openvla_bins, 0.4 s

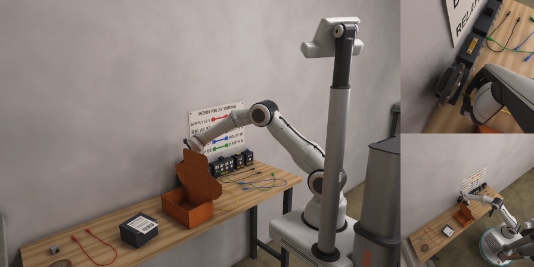R -72 294 1561, -56 82 11, 68 38 62, 0, tips 25 54 154, 26 79 157, 9 64 89, -15 61 79, -32 59 72. Base. Camera 761, -5 -96 -28

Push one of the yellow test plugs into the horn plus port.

125 127 131 128 128 128 1 127 122 133 126 135 134 128 129 126 128 129 126 127 129 128 128 128 128
